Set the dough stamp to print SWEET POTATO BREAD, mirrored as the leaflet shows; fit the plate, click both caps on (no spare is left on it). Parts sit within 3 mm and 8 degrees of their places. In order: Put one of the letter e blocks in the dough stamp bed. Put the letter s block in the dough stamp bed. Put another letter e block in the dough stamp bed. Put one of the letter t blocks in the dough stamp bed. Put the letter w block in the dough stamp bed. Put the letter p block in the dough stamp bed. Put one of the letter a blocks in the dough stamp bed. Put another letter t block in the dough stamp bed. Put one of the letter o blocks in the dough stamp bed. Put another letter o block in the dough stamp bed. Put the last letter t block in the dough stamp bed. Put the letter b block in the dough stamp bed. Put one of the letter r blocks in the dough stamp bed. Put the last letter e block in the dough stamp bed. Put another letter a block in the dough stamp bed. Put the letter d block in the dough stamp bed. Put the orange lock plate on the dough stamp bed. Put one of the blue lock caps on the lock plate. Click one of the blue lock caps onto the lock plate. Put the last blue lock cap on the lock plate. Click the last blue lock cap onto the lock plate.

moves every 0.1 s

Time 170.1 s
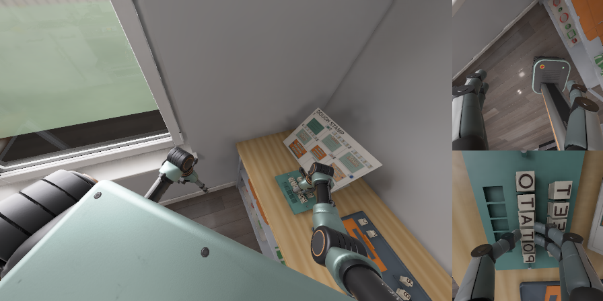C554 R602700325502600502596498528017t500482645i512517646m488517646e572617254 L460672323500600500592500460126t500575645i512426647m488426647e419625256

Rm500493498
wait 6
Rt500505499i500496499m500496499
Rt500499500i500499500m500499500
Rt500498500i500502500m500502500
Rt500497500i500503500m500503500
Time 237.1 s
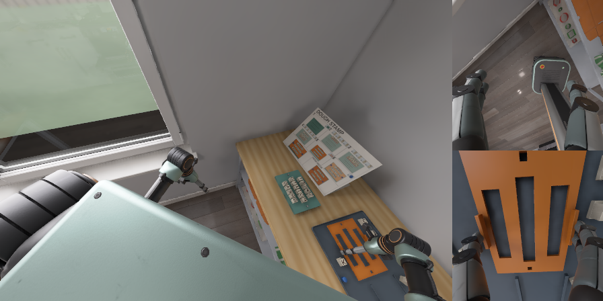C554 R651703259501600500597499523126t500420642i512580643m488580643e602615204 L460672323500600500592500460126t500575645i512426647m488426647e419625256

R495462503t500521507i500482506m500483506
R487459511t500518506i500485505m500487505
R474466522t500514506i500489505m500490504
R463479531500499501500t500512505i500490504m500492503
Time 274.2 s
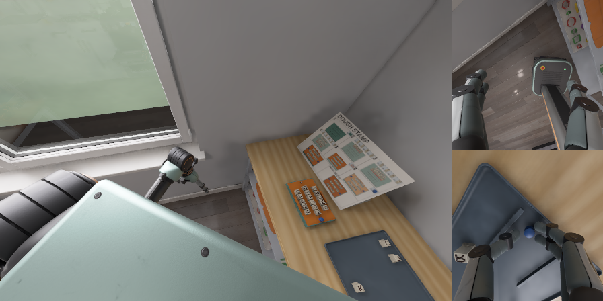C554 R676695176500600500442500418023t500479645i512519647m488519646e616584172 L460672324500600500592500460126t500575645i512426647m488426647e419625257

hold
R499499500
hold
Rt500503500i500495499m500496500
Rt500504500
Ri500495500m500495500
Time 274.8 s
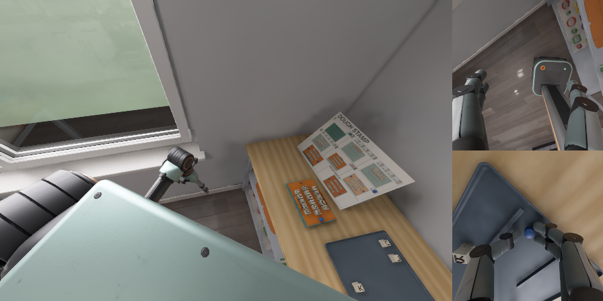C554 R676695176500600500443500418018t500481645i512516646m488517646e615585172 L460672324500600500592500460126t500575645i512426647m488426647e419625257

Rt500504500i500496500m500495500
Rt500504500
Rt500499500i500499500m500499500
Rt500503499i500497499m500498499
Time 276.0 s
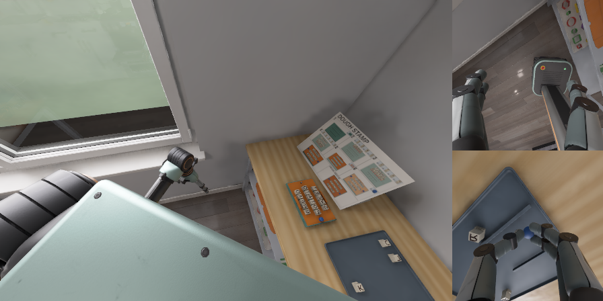C554 R678684178500600500460500409008t500486644i512511646m488512646e622568172 L460672324500600500592500460126t500575645i512426647m488426647e419625257

R512480529500460500500
R514485533500455501500
R514489533501454501500
R513494530501455500500
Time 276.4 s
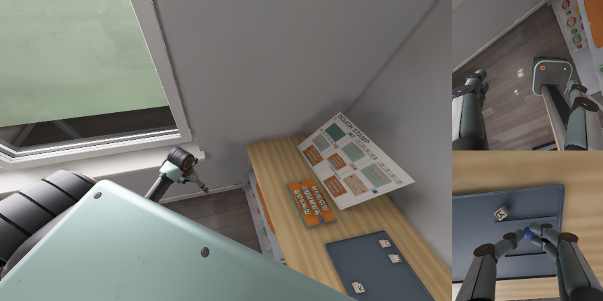C554 R683677191499600500520500402008t500486644i512510646m488512646e625567176 L460672323500600500592500460126t500575645i512426647m488426647e419625256

R513496529500455499500
R513497529500454499500
R512498528500455500500
R511499528500454500500
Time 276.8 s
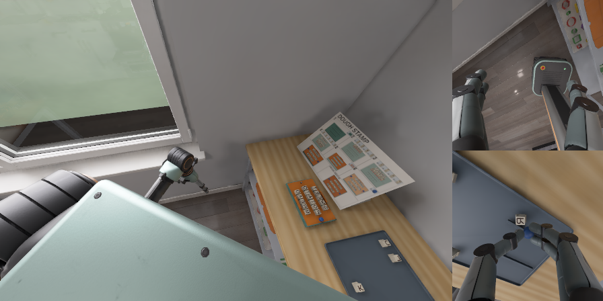C554 R689676203500600500576500435008t500486644i512510646m488512646e623580181 L460672324500600500592500460126t500575645i512426647m488426647e419625257

R510499529500454500500
R508499528500454499500
R505499529501454499500
R502498528500454499500
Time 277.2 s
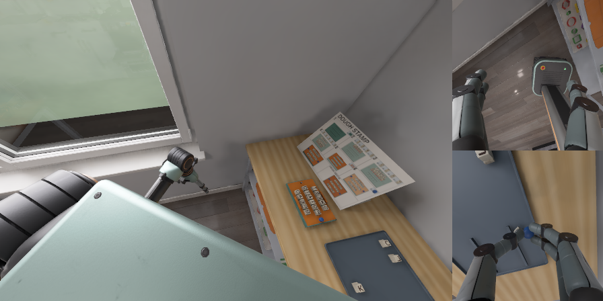C554 R693677215500600500600500497008t500486644i512510646m488512646e623588192 L460672323500600500592500460126t500575645i512426647m488426647e419625257

R500498528500454499500
R497498527500454499500
R494498527500455500500
R491498527500454500500
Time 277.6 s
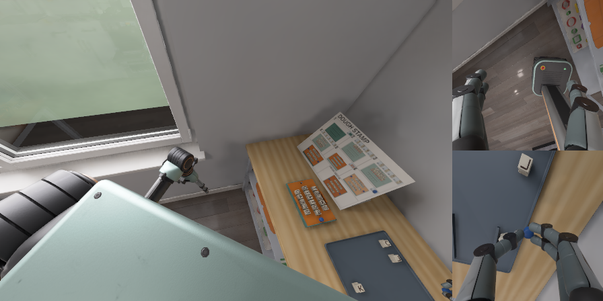C554 R693676227500600500581500559008t500486644i512510646m488512646e623591198 L460672323500600500592500460126t500575645i512426647m488426647e419625256

R488499526500454500500
R485499525500454500500
R483499523500455500500
R480499522501454500500
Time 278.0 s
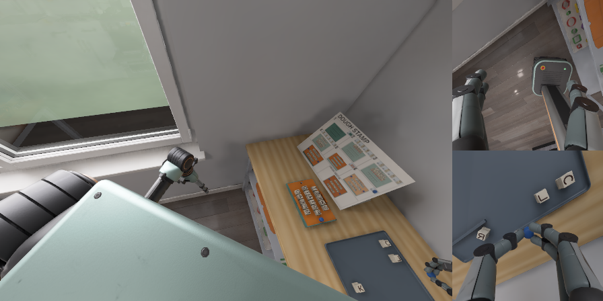C554 R688677237500600500527500596008t500486644i512510646m488512646e621594200 L460672323500600500592500460126t500575645i512426647m488426647e419625256

R478498521501453500500
R476498519500455500500
R475499519500455500500
R473499518500455500500
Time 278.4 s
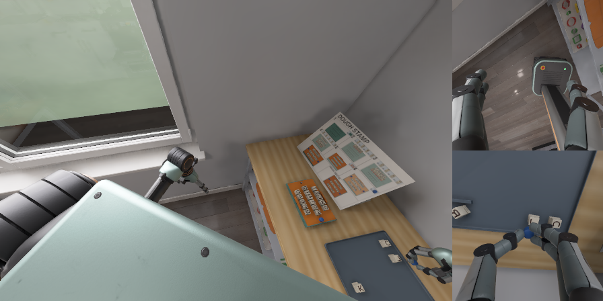C554 R678677247500600500460500592008t500486644i512510646m488512646e619597197 L460672323500600500592500460126t500575645i512426647m488426647e419625256

R472499518500455500500
R470499519500454501500
R469499519500455501500
R468498520500456500500
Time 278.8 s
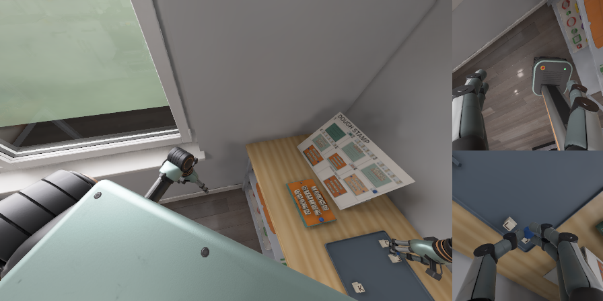C554 R666677255500600500412500548008t500486644i512510646m488512646e616600196 L460672323500600500592500460126t500575645i512426647m488426647e419625256

R467498519500459500500
R471499517501466501500
R477499514501474501500
R483499510500483500500
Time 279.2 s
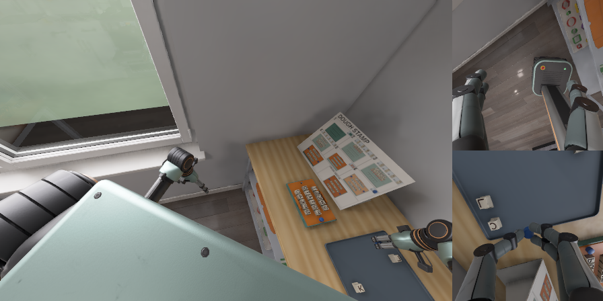C554 R656677261499600500400499503008t500486644i512510646m488512646e612605196 L460672323500600500592500460126t500575645i512426647m488426647e419625256

R489499506500491500500
R494499503500496500500
hold
R499499499500500500500
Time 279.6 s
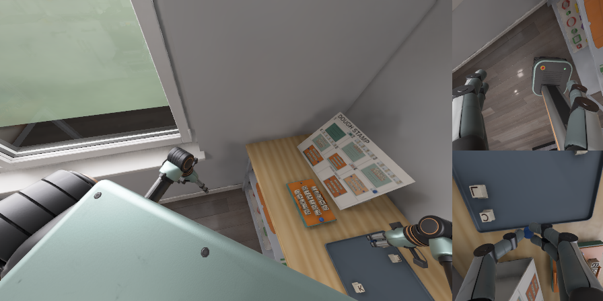C554 R652677264500600500400500490008t500486644i512510646m488512646e611606197 L460672323500600500592500460126t500575645i512426647m488426647e419625256

hold
hold
hold
hold
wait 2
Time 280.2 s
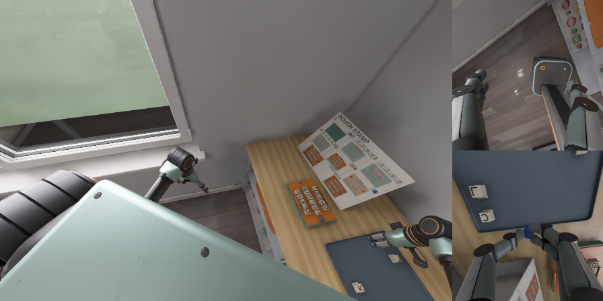C554 R652677264500600500400500490008t500486644i512510646m488512646e611606197 L460672323500600500592500460126t500575645i512426647m488426647e419625256

B501500505
B505501518
B508501531
B509501535
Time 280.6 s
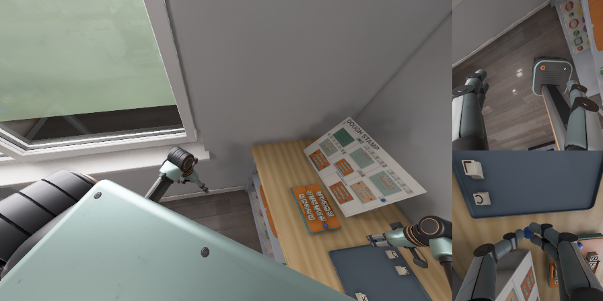C554 R652677264500600500400500491008t500486644i512510646m488512646e611607198 L460672324500600500592500460126t500575645i512426647m488426647e419625258

B506501524
hold
hold
hold
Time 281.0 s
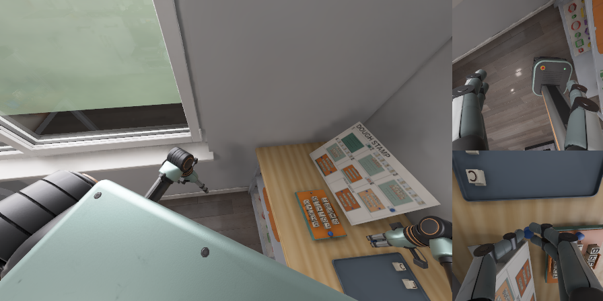C554 R652677264500600500400500491008t500486644i512510646m488512646e611606196 L460672323500600500592500460126t500575645i512426647m488426647e419625256

hold
hold
hold
hold
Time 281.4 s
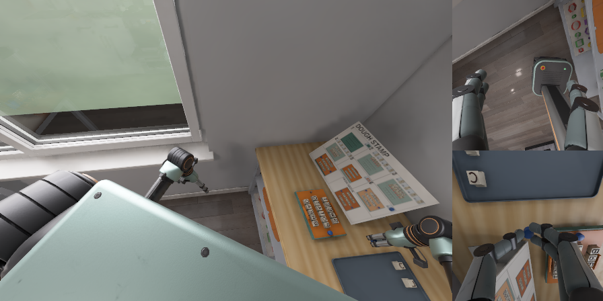C554 R652677264500600500400500491008t500486644i512510646m488512646e611606197 L460672323500600500592500460126t500575645i512426647m488426647e419625256

R499499499i500494498
hold
hold
R495499505
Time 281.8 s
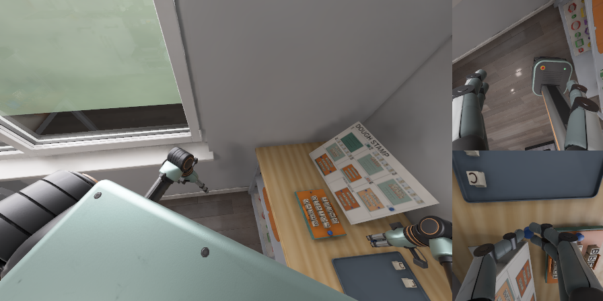C554 R652677264500600500400500491008t500486644i512510646m488512646e611606197 L460672323500600500592500460126t500575645i512426647m488426647e419625257

R490499513
R482499523
R476498532
R471498538
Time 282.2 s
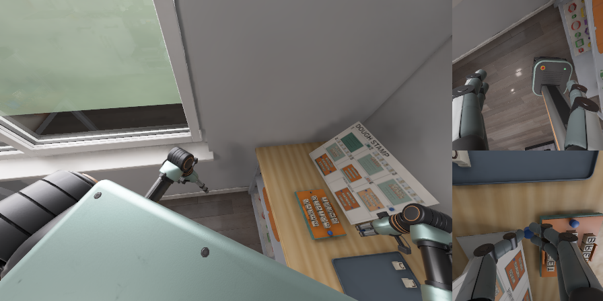C554 R644677275499600500400499491008t500486644i512510646m488512646e606612204 L460672323500600500592500460126t500575645i512426647m488426647e419625256

R469498541
R467499543
R468499542
R467499542
